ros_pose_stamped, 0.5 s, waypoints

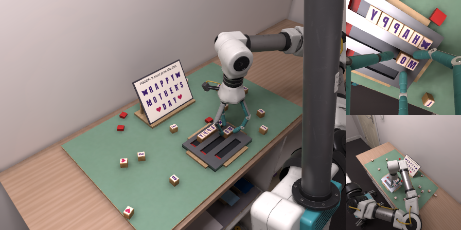R 430 -203 55, 0 -5 -100, -2 -100 5, 39, tips 0 -26 199, 23 13 199, -22 13 199. Base. Camera 17 447 780, 54 -52 -66, -69 -72 0
pose: {position: {x: 0.4302, y: -0.2030, z: 0.0553}, orientation: {x: 1.000, y: -0.009, z: 0.001, w: 0.025}}
gripper: {position: 0.0393}
thumb: {thumb_x: 0.0000, thumb_y: -0.0258, thumb_z: 0.1992}
index: {index_x: 0.0229, index_y: 0.0132, index_z: 0.1994}
middle: {middle_x: -0.0225, middle_y: 0.0129, middle_z: 0.1994}
base: {forward: 0.0000, left: 0.0000, turn_left: 0.000}

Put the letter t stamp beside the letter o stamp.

pose: {position: {x: 0.4956, y: -0.2831, z: 0.0695}, orientation: {x: 0.938, y: -0.347, z: -0.006, w: 0.018}}
gripper: {position: 0.0397}
thumb: {thumb_x: 0.0000, thumb_y: -0.0254, thumb_z: 0.1991}
index: {index_x: 0.0230, index_y: 0.0134, index_z: 0.1994}
middle: {middle_x: -0.0225, middle_y: 0.0131, middle_z: 0.1994}
